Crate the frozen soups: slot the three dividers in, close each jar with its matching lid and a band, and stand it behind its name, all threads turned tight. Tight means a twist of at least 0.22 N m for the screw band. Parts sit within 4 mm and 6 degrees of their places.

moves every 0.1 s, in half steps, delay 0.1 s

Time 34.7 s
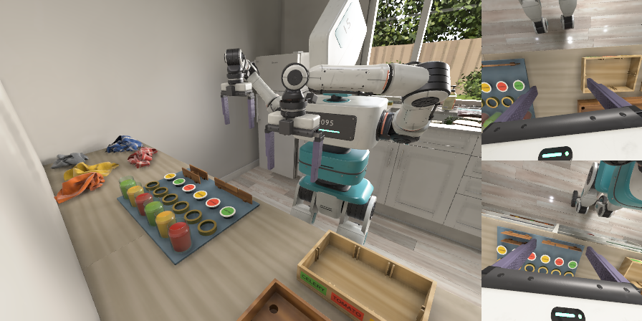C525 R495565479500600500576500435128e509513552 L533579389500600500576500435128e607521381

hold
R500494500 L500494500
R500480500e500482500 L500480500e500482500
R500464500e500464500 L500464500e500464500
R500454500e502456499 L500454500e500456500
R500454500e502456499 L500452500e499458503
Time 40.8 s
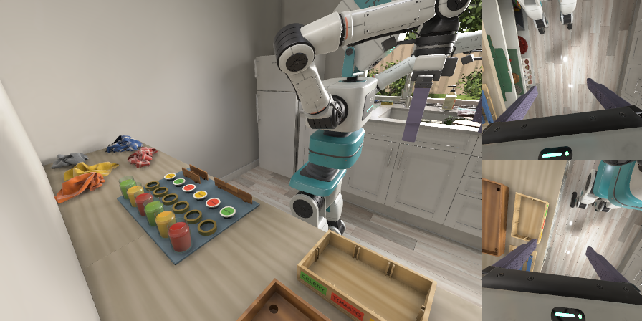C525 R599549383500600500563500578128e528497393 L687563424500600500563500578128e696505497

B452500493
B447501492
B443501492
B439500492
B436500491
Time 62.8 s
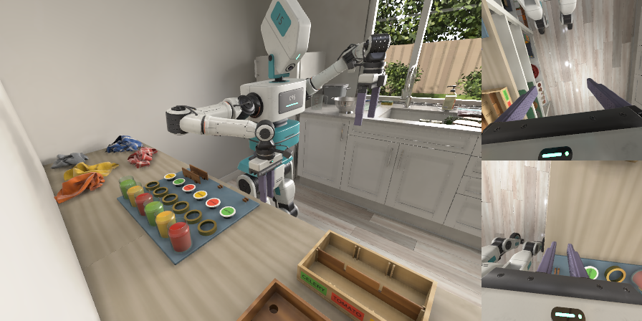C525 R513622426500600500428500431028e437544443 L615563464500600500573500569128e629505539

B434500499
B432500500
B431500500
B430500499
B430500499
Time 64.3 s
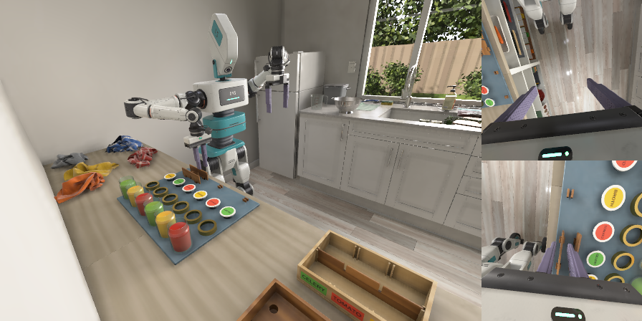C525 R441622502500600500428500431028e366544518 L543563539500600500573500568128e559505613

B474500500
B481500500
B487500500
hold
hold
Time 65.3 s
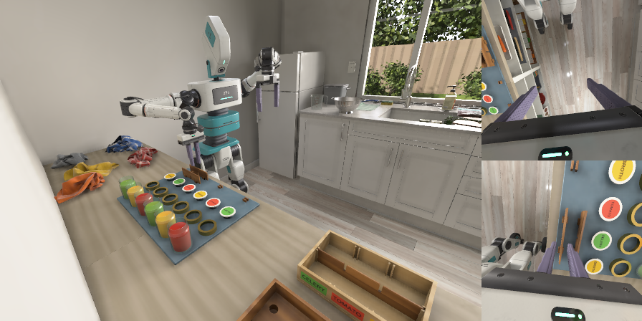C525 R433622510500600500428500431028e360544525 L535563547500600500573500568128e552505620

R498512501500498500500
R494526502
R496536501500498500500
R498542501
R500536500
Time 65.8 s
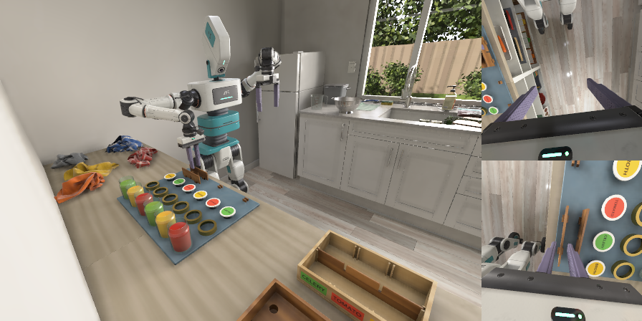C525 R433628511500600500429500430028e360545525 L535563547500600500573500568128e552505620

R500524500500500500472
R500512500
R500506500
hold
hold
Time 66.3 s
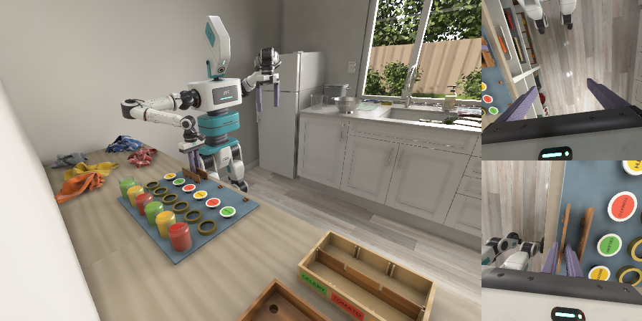C525 R433633511500600500429500430004e361547524 L535563547500600500573500568128e552505620

hold
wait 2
R500482500
R501462497
R505436491498506501500
R512422482500516500500
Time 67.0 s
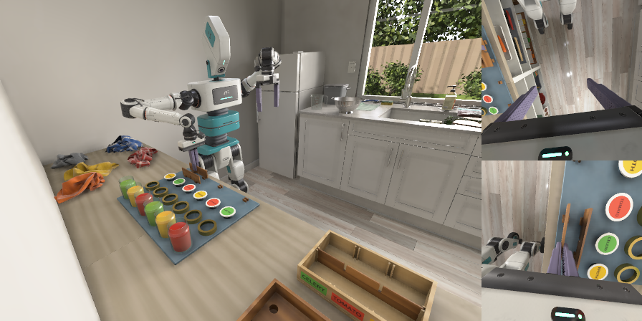C525 R433627510500600500428500431004e360545525 L535563547500600500573500568128e552505620

R534442450500542500500
R555474416500568500500
R566494399501582502500
R569500398500584500500
R570500399498584501500e599544457
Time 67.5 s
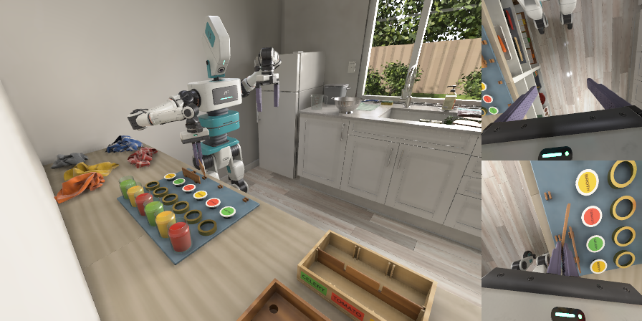C525 R447616488500600501401500486004e379567513 L535563547500600500573500568128e552505620

R567500398496584501500e596510460
R567498396496584501500e596494465
R564500402496580500500
R556500413496570500500
R546500430496556500500
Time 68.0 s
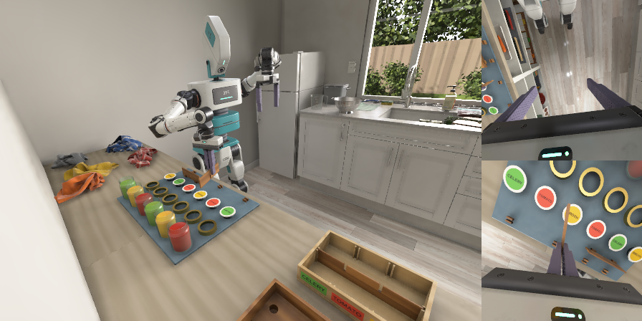C525 R464616465500600502415499553004e406567505 L535563547500600500573500568128e552505620

R530500450496538500500
R517502467496524501500
R509502484498512501500
hold
hold
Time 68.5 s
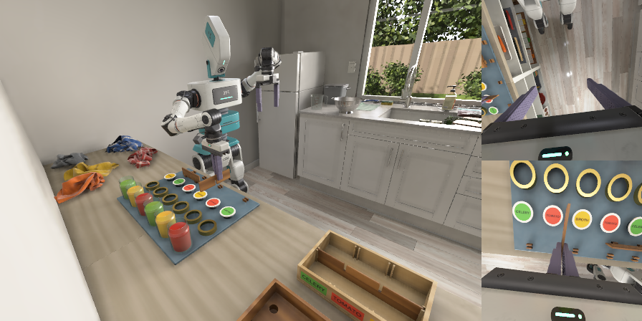C525 R470616455500600500432499574004e415565504 L535563547500600500573500568128e552505620

hold
B502500500
B507500500
B515500500
B523500501
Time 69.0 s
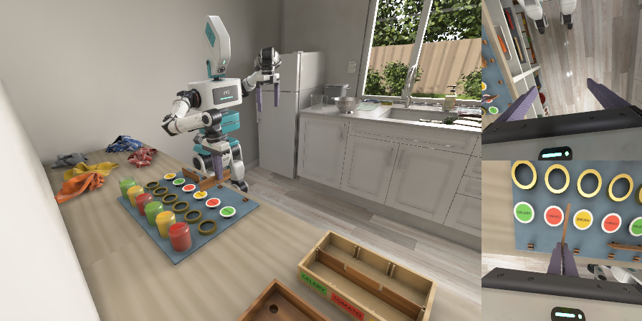C525 R472615453500600500432500573004e417565501 L537563545500600500573500568128e554505618

B531500501
B538500501
B544500501
B550500501
B555500502
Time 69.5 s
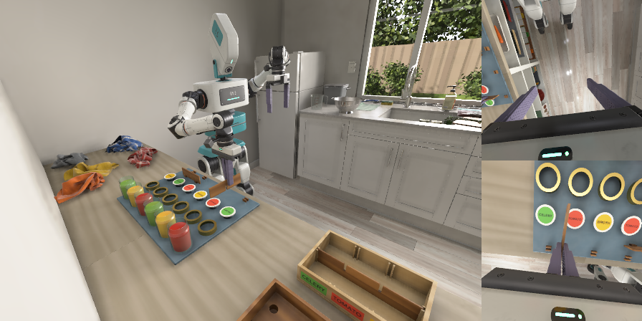C525 R486616439500600500432500573004e433565485 L551563532500600500573500569128e570505602

B559500502
B563500502
B566500502
B568500502
B569500501
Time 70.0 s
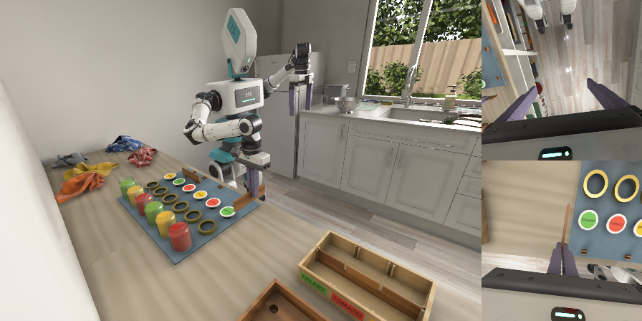C525 R511616414500600500431500573004e459565459 L576563507500600500572500569128e594505577

B569500501
B568500502
B566501502
B564501502
B561500502
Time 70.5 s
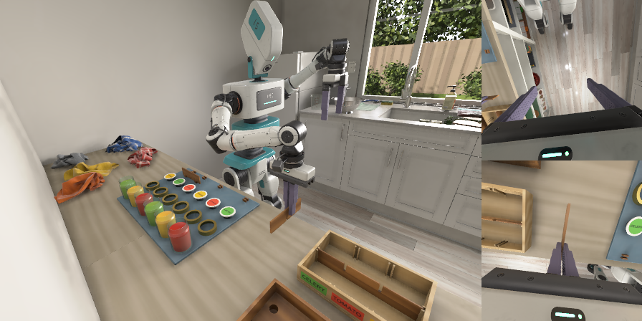C525 R539616386500600500431500572004e486565432 L603563480500600500572500570128e621505550

B557500502
B552500501
B547500501
B541500501
B534500501
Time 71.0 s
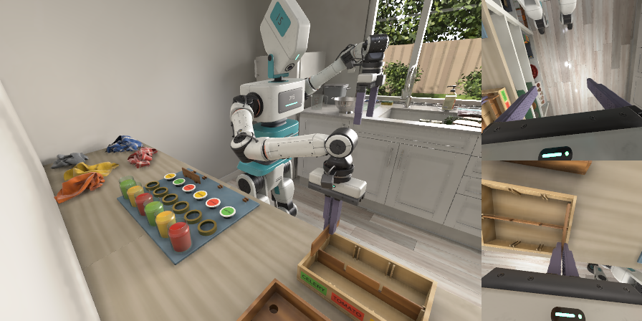C525 R561616365500600500430500572004e506565411 L624563459500600500571500570128e640505531

B526500501
B519500501
B511500500
B504500500
R498498501
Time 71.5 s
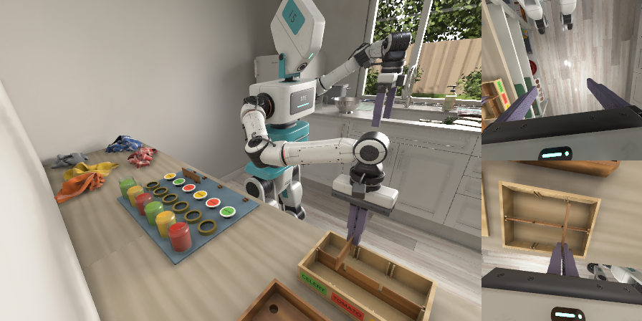C525 R569616357500600500430499572004e513565404 L632563451500600500571500570128e647505524

hold
hold
hold
R493500492500502500500
R485500482
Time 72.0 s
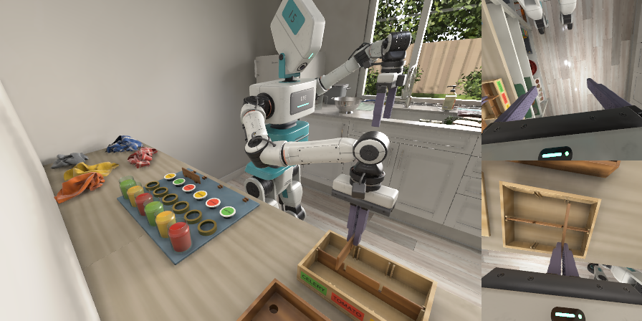C525 R568616357500600500430500572004e513565405 L632563451500600500571500570128e647505525

R478502472501502497500
R476506466503504497500
R483508479504502494500
R495508493504498494500
R499504498
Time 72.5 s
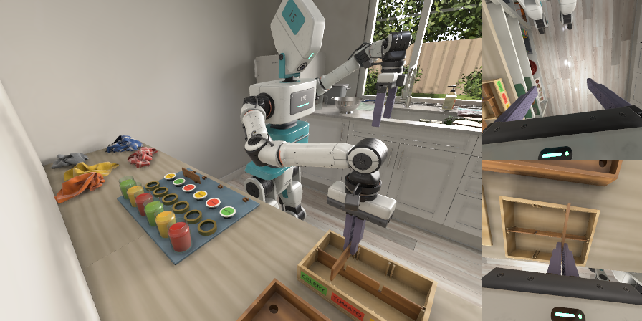C525 R564617351503600503432500573004e512564404 L632563451500600500571500570128e647505525

R500502500
hold
hold
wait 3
R500502500
R498502501502502499500
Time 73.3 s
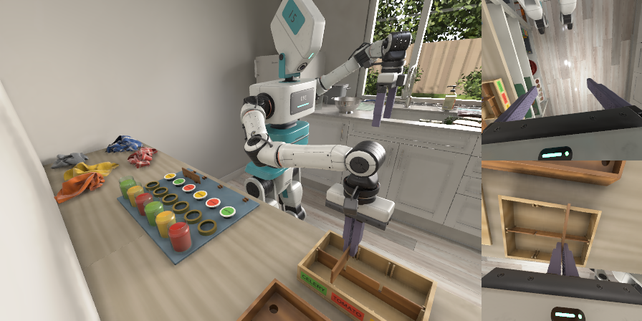C525 R564618351504600504431500573004e512564404 L632563451500600500571500570128e647505525

R498506501
R500508500500498500500
R500508500
R501508502
R500508500
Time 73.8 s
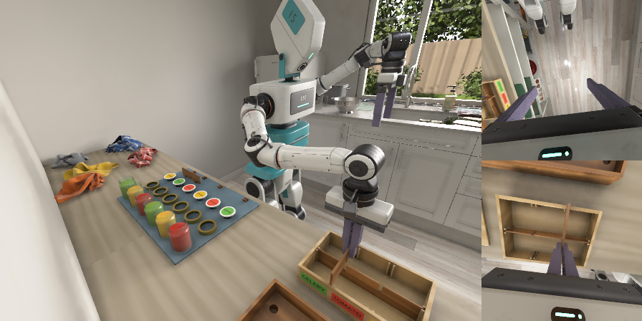C525 R563619351504600504431500572004e512565404 L632563451500600500571500570128e647505525

R499510498
R499510498
R499510498
R499508498
R498510501
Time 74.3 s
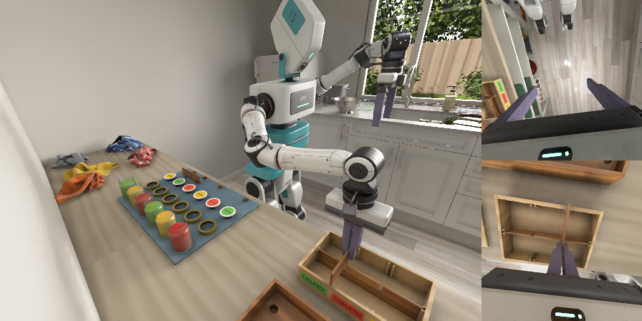C525 R563621351504600504431500572004e512565404 L632563452500600500571500570128e647505525

R498512501
R500512500500500500500
R500514500
R501514502499500503500
R501514502497500503500
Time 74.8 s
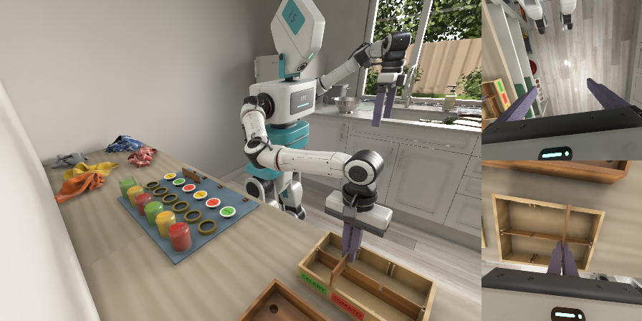C525 R563623351502600502431500572004e512566405 L632563452500600500571500570128e647505525

R501514502
R500514500500500500500
R500514500501500502500
R500516500
R500516500500500500500
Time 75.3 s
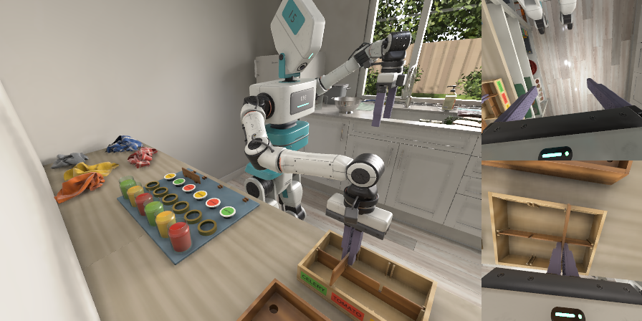C525 R564626351499600500431500572004e513568405 L632563452500600500571500570128e647505525

R500514500
R498516501
R498522501
R499502498
hold
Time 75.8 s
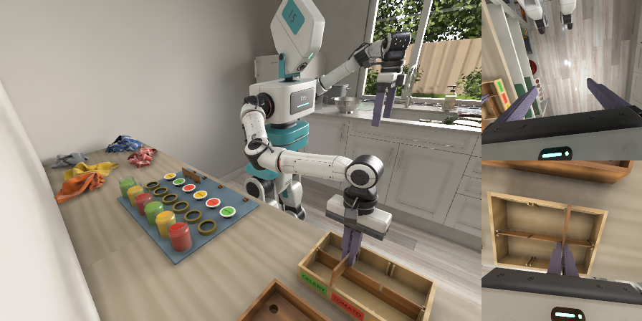C525 R564627351499600500431500572004e513568405 L632563452500600500571500570128e647505525

R500502500
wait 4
R498504501
hold
hold
R498504501
hold
hold
R501506502
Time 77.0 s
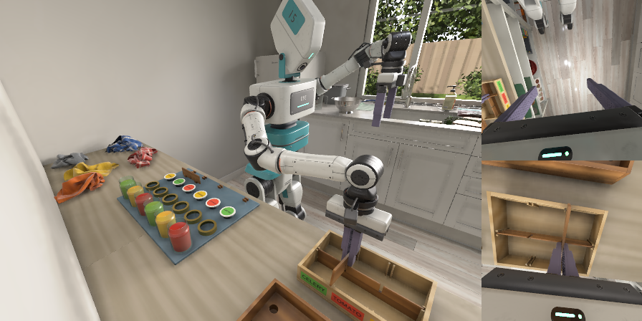C525 R564627351500600500431500572004e512568405 L632563451500600500571500570128e647505525

R502506499
hold
R499504498
R497504499
hold
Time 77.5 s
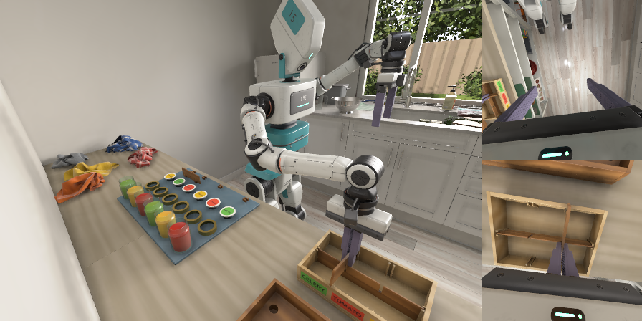C525 R564627351500600500431500572004e512568405 L632563452500600500571500570128e647505525

R498506501
R499504503
hold
R501506502
R500506500
hold
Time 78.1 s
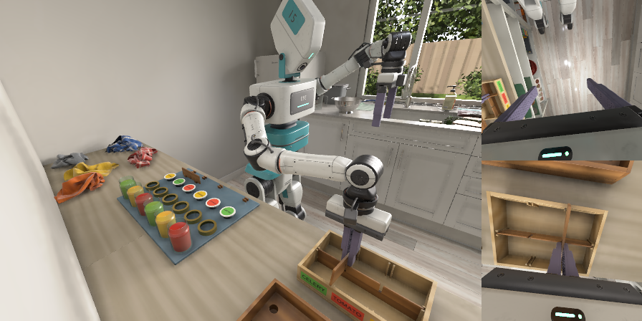C525 R564627351500600500431500572004e512568405 L632563452500600500571500570128e647505525

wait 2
R500510500
R500516500
R500520500
R500526500
R501504497500500500500
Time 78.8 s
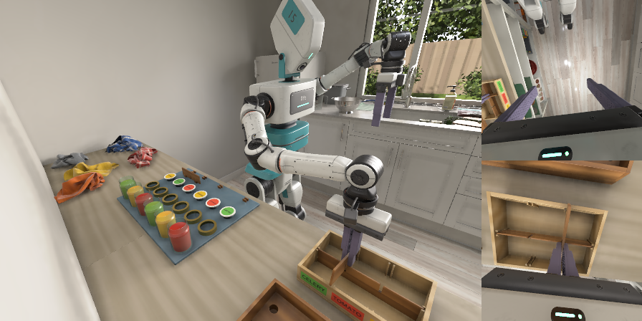C525 R564627351500600499431500572004e512568405 L632563452500600500571500570128e647504525

R499504498502500499500
hold
hold
hold
hold
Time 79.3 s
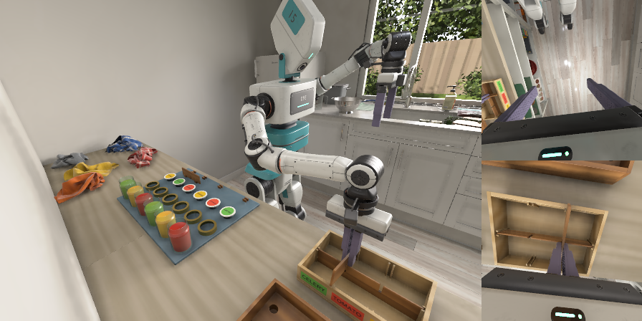C525 R564627351500600500431500572004e512568405 L632563452500600500571500570128e647505525

R499488503
R499472503
R500458500
R500454500
R500454500
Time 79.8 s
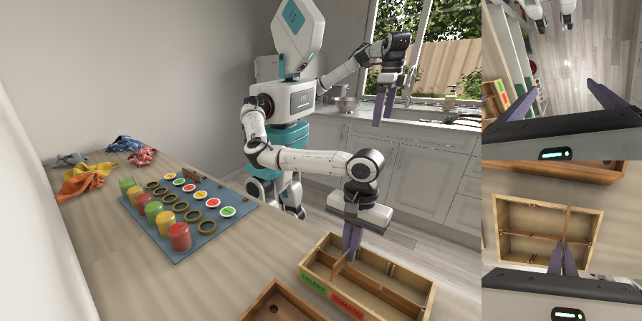C525 R563620351500600500431500572004e512565404 L632563451500600500571500570128e647505525

R497456503
R483470517
R468484532
R451500551
R441508562
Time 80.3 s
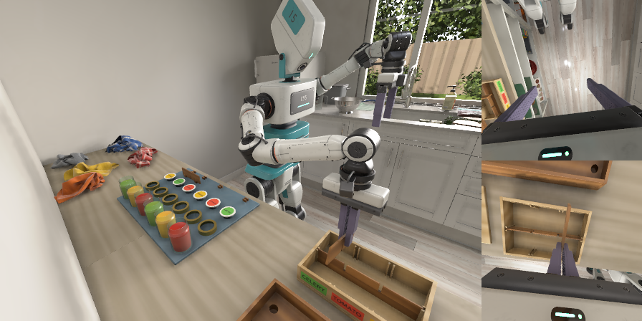C525 R558612356500600499431501572004e501565405 L632563451500600500571500570128e647505525

R450508554
R465506537
R484504519
hold
hold
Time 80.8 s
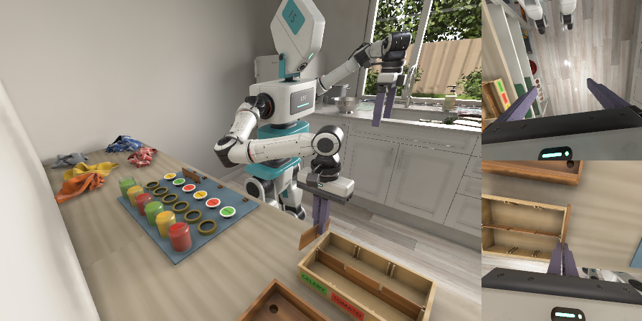C525 R549614367500600500431500572004e489565408 L632563451500600500571500570128e647505525

hold
R500502500
R500506500
R499508498
R499510498
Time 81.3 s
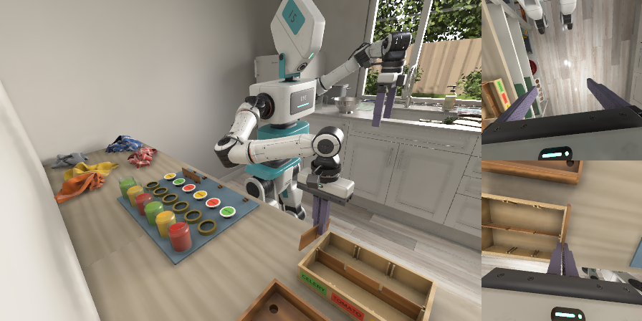C525 R549615367500600500431500572004e489566408 L632563451500600500571500570128e647505525

R500510500
R500510500
R500508500
R500510500
R500510500
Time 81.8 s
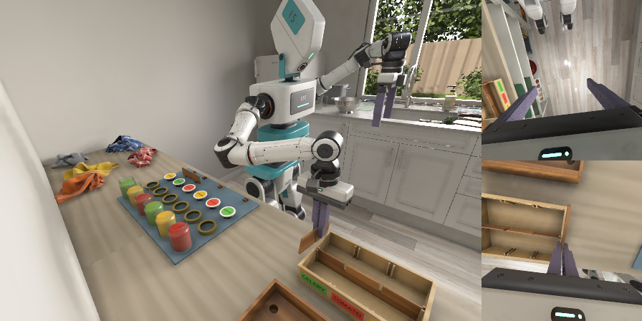C525 R549617367500600500431500572004e488566408 L632563451500600500571500570128e647505525

R500510500
R500512500
R500516500500502500500
R502518499
R502518499
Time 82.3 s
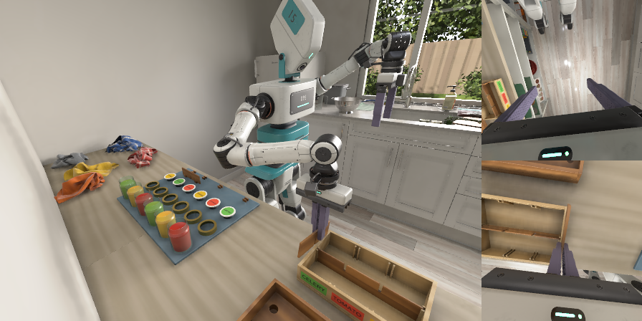C525 R548619366501600501432500573005e488567408 L632563452500600500571500570128e647505525

R503518501
R503516501
R500516500
hold
hold
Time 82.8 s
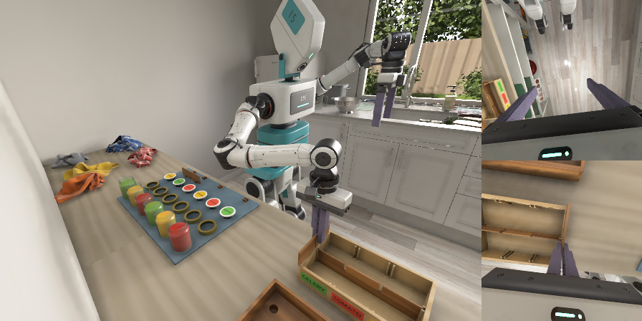C525 R549621366501600500432500573004e488568409 L632563452500600500571500570128e647505525

hold
R504490499
R512476491499500503500
R537474464
R560486440
R565496436498502501500
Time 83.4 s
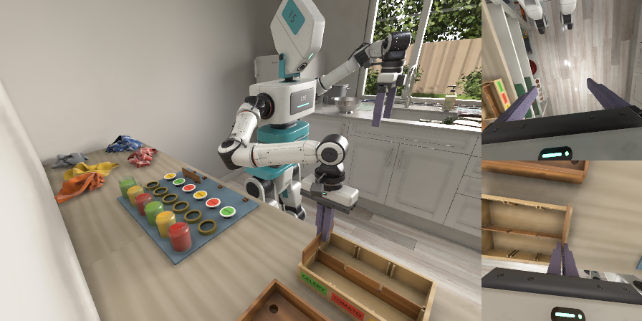C525 R554617361500600501432499573004e500567406 L632563452500600500571500570128e647505525

R557502443
R532506466500498496500
R510508487505496491500
R501508497
R500506500501498497500
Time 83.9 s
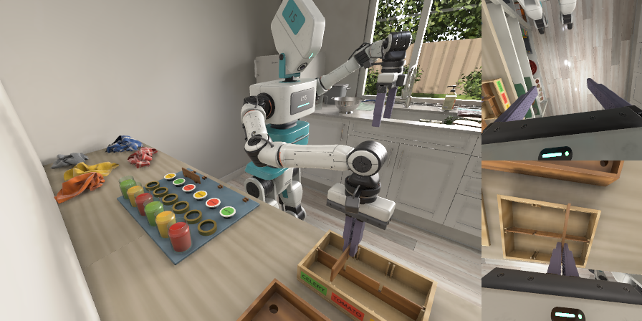C525 R564619351503600503431500572004e512565404 L632563451500600500571500570128e647505525

R500502500
hold
hold
hold
R503498503500502500500
R504498505502504499500
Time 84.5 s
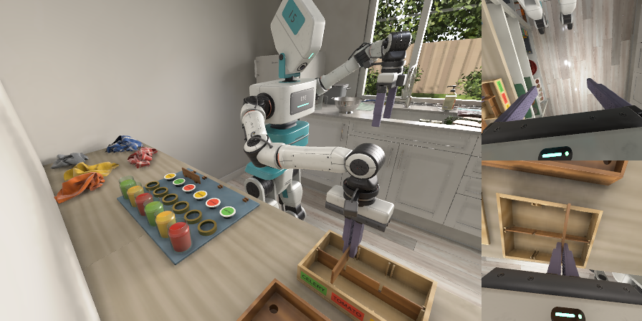C525 R564619352504600503431500572004e512565404 L632563451500600500571500570128e647505525

R504498505
R506498504500502500500
R504500505
R501506502500498500500
R500510500
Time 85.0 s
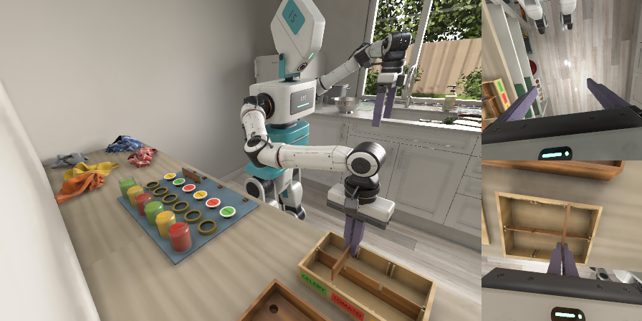C525 R565619353504600504432500573004e512565404 L632563451500600500571500570128e647505525

R500510500
R500508500
R499506498
R497506499
R497506499
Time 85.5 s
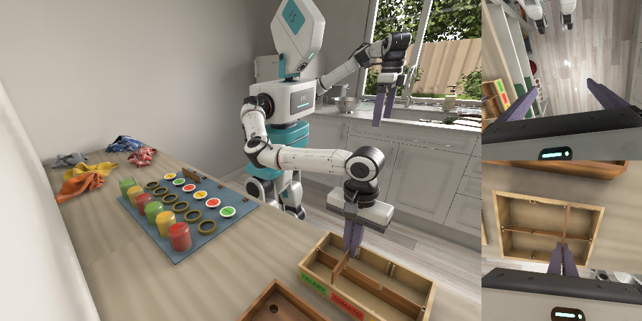C525 R565621352504600504431500573004e512566405 L632563451500600500571500570128e647505525

R499504498
R500506500
R500508500
R500510500
R501510502499500503500
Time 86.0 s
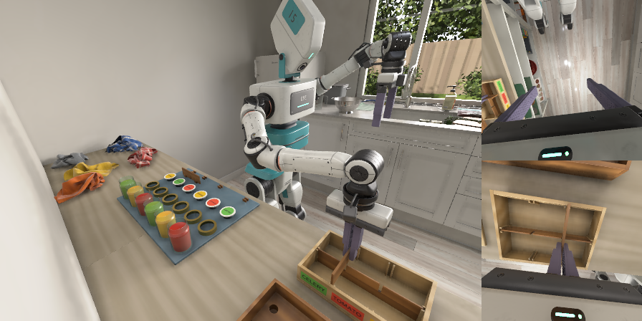C525 R565624352504600504431500573004e512567405 L632563451500600500571500570128e647505525

R501510502497500503500
R503510501497500503500
R500510500497500503500
R501510502497500503500
R500510500
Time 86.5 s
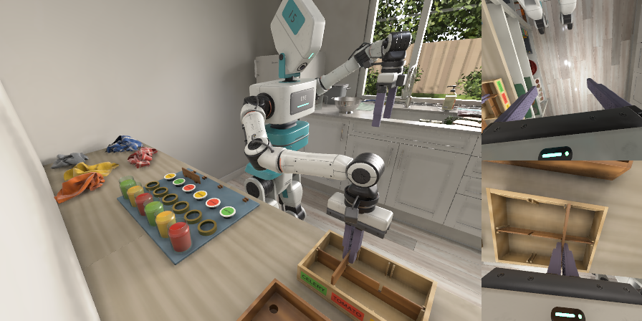C525 R565626353501600501431500573004e512568405 L632563451500600500571500570128e647505525

R500512500498500501500
R500512500
R500510500
R500510500
R500510500
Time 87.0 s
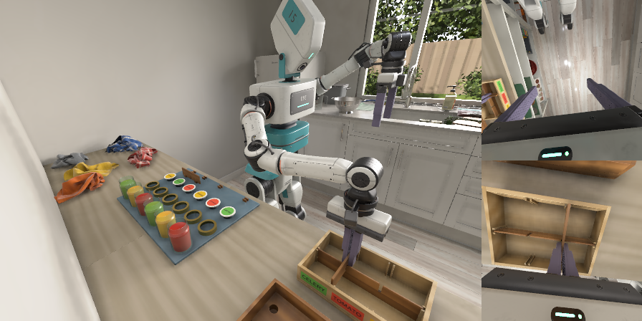C525 R565629353500600500431500573004e512569405 L632563451500600500571500570128e647505525

R500510500
R500510500
R500510500
R500510500
R500512500
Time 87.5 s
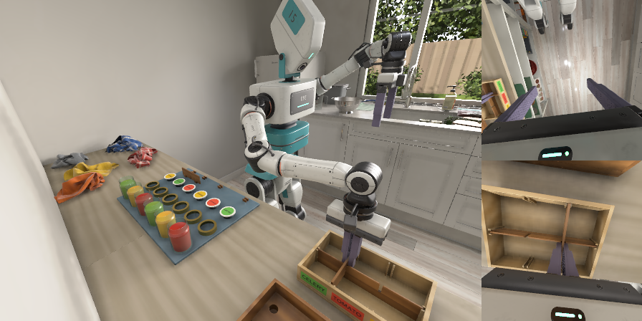C525 R565632353500600500431500573004e512570406 L632563451500600500571500570128e647505525

R500512500
R500510500
R500508500
hold
hold
